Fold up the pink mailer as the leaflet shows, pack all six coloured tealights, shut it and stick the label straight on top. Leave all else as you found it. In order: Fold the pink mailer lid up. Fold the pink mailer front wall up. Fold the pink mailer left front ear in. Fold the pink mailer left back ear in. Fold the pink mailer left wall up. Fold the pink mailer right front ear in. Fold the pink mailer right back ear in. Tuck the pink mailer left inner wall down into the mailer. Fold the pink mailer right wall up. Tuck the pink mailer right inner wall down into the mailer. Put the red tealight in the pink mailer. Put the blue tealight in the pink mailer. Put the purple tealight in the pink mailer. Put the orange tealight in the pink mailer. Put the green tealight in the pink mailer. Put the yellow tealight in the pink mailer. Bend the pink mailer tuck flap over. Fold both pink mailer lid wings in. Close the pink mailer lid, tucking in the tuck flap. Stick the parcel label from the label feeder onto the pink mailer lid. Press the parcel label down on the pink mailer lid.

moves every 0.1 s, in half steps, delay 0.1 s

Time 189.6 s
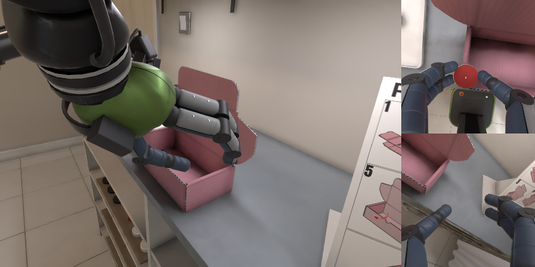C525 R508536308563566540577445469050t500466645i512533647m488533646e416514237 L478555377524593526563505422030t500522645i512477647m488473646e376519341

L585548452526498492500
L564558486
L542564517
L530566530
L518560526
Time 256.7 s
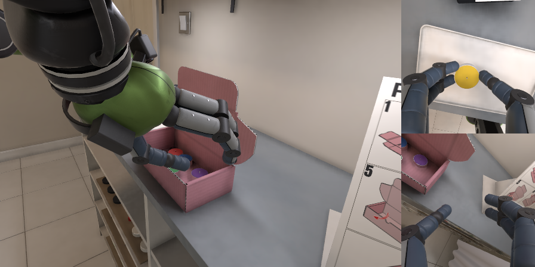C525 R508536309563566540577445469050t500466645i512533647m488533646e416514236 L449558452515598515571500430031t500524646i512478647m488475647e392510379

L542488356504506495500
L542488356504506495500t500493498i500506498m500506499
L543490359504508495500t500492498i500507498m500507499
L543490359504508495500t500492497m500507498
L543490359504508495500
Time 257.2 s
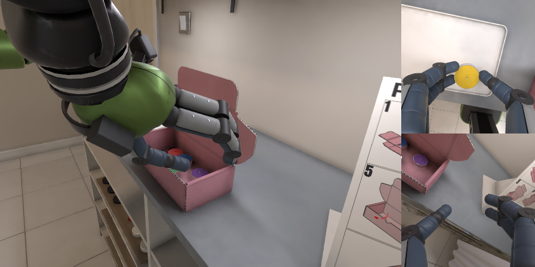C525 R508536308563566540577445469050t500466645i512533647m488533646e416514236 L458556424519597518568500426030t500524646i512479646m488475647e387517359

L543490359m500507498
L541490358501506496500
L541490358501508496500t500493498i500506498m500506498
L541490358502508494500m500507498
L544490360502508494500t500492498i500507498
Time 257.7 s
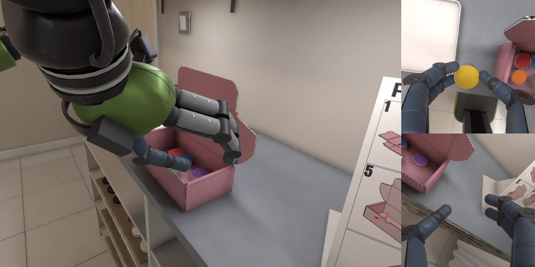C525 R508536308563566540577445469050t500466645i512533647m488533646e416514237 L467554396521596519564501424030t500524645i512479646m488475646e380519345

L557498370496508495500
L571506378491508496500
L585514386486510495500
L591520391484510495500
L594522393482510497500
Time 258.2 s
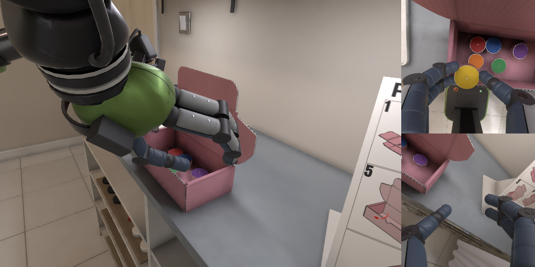C525 R508536308563566540577445469050t500466645i512533647m488533646e416514237 L481555371525596515560496420030t500524645i512479646m488475646e378519342

L593524395482508497500
L583532408484508498500
L567546425487506500500
L547564448490504503500
L530574467493502502500
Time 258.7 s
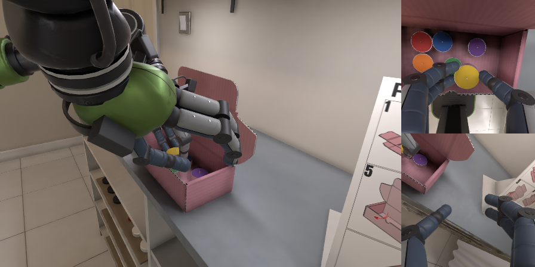C525 R508537308563566540577445469050t500466645i512533647m488533646e416514237 L497561352526597504556488418030t500524645i512479646m488475646e389518344

L516570482
L506556492497500500500
L501534498
Lt500495499i500505499m500505499
hold
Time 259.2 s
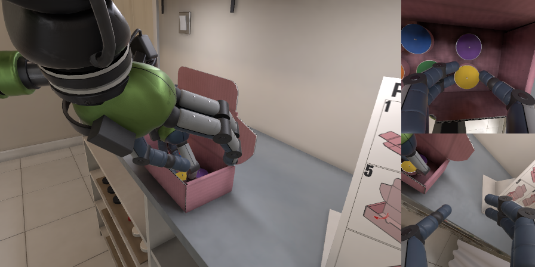C525 R508536308563566540577445469050t500466645i512533647m488533646e416514237 L501573349525597501556487418030t500524645i512479646m488475646e392518345

hold
L498500499
hold
Lt500496499i500504499m500504499
Lt500499500i500501500m500501500
Lt500501500i500499500m500499500
Lt500502500i500498500m500498500
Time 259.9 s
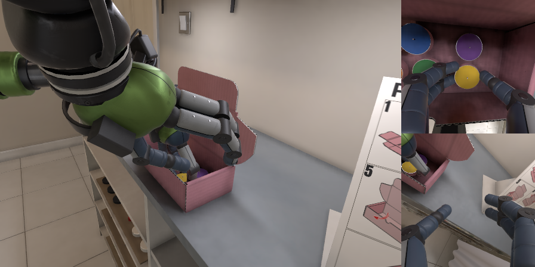C525 R508537308563566540577445469050t500466645i512533647m488533646e416514237 L501574349525597501556487418032t500525646i512478647m488475646e393518345

Lt500503500i500496500m500496500
Lt500504500i500495500m500495500
Lt500507500i500490500m500490500
Li500492500m500489500
Lm500490501
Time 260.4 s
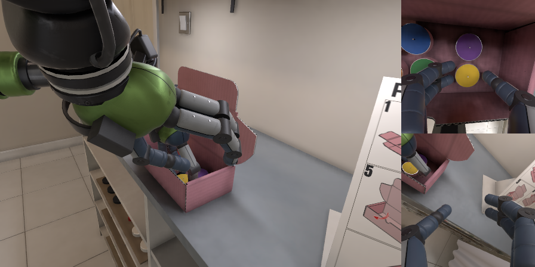C525 R508536308563566540577445469050t500466645i512533647m488533646e416514237 L501573349525597501556487418044t500532646i512471647m488469646e393517345

Lm500492501
Lm500493501
hold
L497498500
L497482500
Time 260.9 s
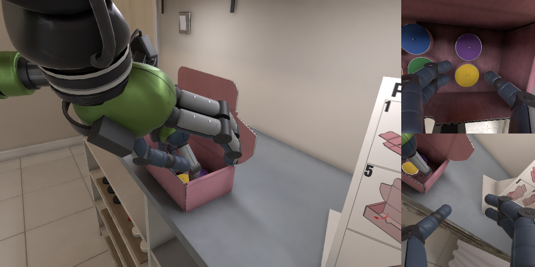C525 R508537308563566540577445469050t500466645i512533647m488533646e416514237 L501573349525597501556487418051t500534646i512467647m488465646e393517345

L496460502
L488428509502500497500m500501500
L482408514505500494500m500506500
L482422514
Lm500505500
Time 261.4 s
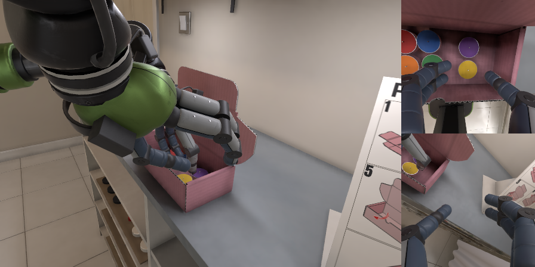C525 R508537308563566540577445469050t500466645i512533647m488533646e416514237 L499563351527596502555487418052t500534646i512467647m488463647e391518345

hold
hold
hold
hold
hold
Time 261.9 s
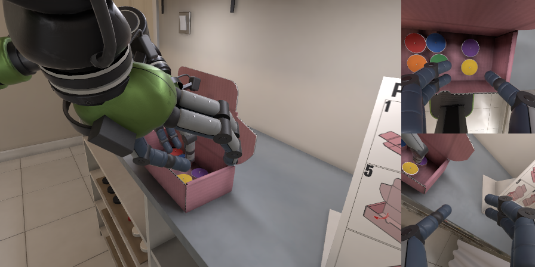C525 R508537308563566540577445469050t500466645i512533647m488533646e416514237 L498559352527596503555487418050t500534646i512467647m488467647e390518344

R497488498e500490500 L497488498e498490499
R498472499e500474500 L496474499e498474499
R498454499e502458501 L497454500e500456500
R497438500e503448502 L497438500e500446500
R497430500e503444502 L498430499e502442501
R497432500e503444502 L498430499e502442501
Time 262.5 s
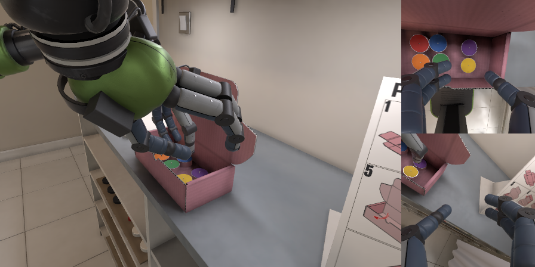C525 R508531308563566540577445469050t500466645i512533647m488533646e416509237 L498553352527596503555487418050t500534646i512467647m488467647e390513344

R498438499e502444501 L498438499e500442500
R498446499e500442500 L498444499e500444500
R498458499e497444498 L498458499e498446499
hold
hold
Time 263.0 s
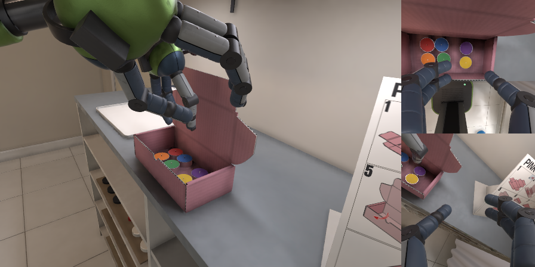C525 R508519308563566540577445469050t500466645i512533647m488533646e416498237 L498541352527596503555487418050t500534646i512467647m488467647e390501344

hold
hold
R500496533496486495500t500501500i500499500m500499500 L481508518506498495500
R503496565494472491500t500502500i500498500 L464520538513498490500
R504496594491460488500t500507499i500495499m500495500 L447530553517496488500
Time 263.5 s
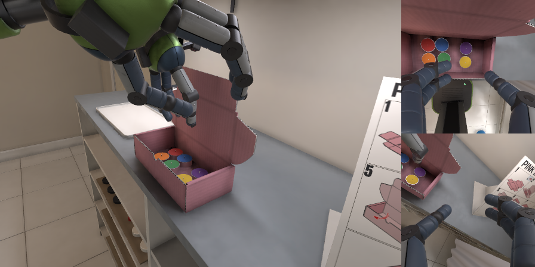C525 R508518309563566541578444470050t500466645i512533647m488533646e417496237 L498540352528596504555487418050t500534646i512467647m488467647e389499344

R504496604490454487500t500502500i500498500m500499500 L442532559519496485500
R504496606490452487500t500499500i500501500 L441534561519496485500
R506496608490452487500t500497501 L441536561521496486500
R504496606490452487500 L441536561521496486500
R506494608491452486500 L441536561521496486500
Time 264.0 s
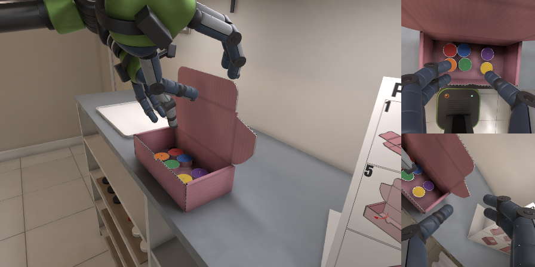C525 R509517329555564554577436497046t500468645i512531646m488531646e432499244 L488547363536592516556492418050t500534646i512467647m488467647e376500341

R506494608491452486500 L441534561521496486500
R507494606491452486500 L442534559521496486500
R507496606490452487500 L449536554520496487500
R507498603490454487500 L456538547517496488500
R506506588491462488500 L471542531
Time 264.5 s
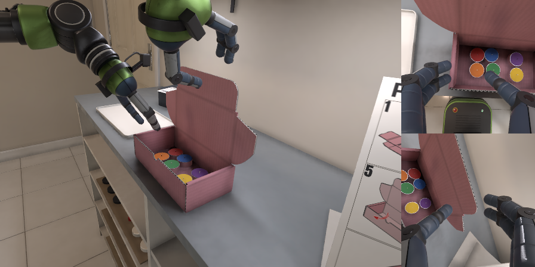C525 R510517351541563565567430526047t500467646i512532646m488532646e446500258 L477554376544585529558498418050t500534646i512467647m488467647e365500336

R505516569493472492500 L485542519
R504530544496482495500 L497544508
R503540525 L502544504
R503548512 L503544502
R501548508 L503540502
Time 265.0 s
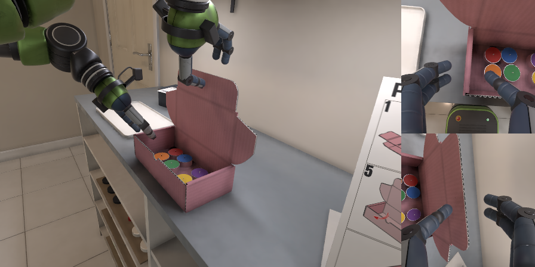C525 R511521364532564570556428541047t500467646i512532646m488532646e453498268 L474562380547582533559499419050t500534646i512467647m488467647e364499334

R501536506 L502530501
hold
hold
hold
hold
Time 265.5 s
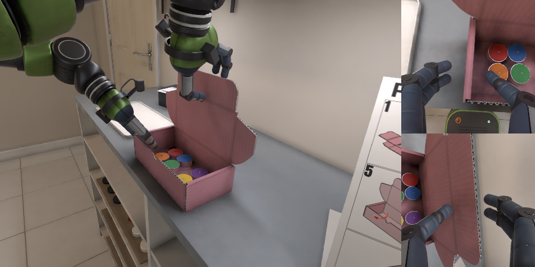C525 R512527366532564570556428541047t500467646i512532646m488532646e453498267 L474568381547582533559499419050t500534646i512467647m488467647e365500335

L500498497
Rt500505500i500496500m500496500 Lt500496500i500504500m500505500
Ri500495500 Lt500495500i500505500
Rt500505499m500496500 Lt500495500i500505500m500506500
Rt500506499i500495500m500496500 Lt500495500i500505500m500506500
Rt500505500i500496500m500496500 Lt500495500i500505500m500506500
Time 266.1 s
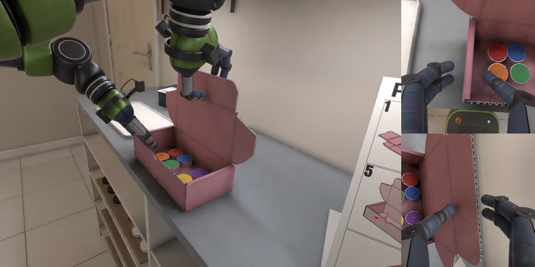C525 R512527366532564570556428541038t500472645i512527646m488528646e453498267 L475568381547582533559499419040t500529646i512472647m488472647e365500335

Ri500496500m500496500 Lt500495500i500505500m500506500
Rt500504500i500496500m500496500 Lt500495500i500505500m500506500
Rt500505500i500496500m500496500 Lt500495500i500505500m500506500
Rt500505500i500496500m500496500 Lt500495500i500505500m500506500
Rt500504500i500496500m500496500 Lt500495500i500505500m500506500
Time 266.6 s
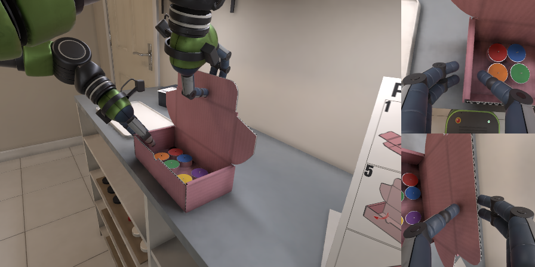C525 R512527366532564570556428541025t500479645i512521646m488522646e453498267 L475568381547582533559499419025t500522646i512479647m488481647e365500335

Rt500505500i500496500m500496500 Lt500495500i500505500m500506500
Rt500505500i500496500m500496500 Lt500495500i500505500m500506500
Rt500505500i500496500m500496500 Lt500495500i500505500m500506500
Rt500505500i500496500m500496500 Lt500495500i500505500m500506500
Rt500499500i500501500m500496500 Lt500495500i500506500m500501499
